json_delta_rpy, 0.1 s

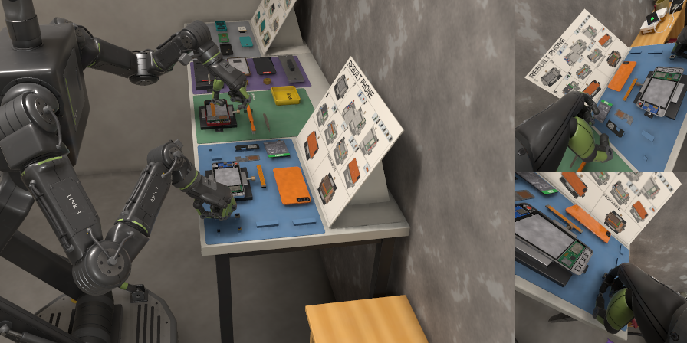R 405 -141 5, 1 0 -100, 100 -4 1, 1, tips 18 34 106, 19 57 108, 6 44 66, -10 40 59, -21 40 54. L 473 171 144, 0 0 -100, -87 49 0, 25, tips 16 -19 106, 17 -75 108, 7 -44 75, -10 -40 66, -21 -39 59. Base. Camera 372 -1207 868, 10 82 -56, 99 -13 -1

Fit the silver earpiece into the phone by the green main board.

{"right": {"position": {"x": 0.8, "y": 1.3, "z": 8.6}, "grip": 0.00, "middle": {"middle_x": 0.0, "middle_y": 1.0, "middle_z": -1.3}}}
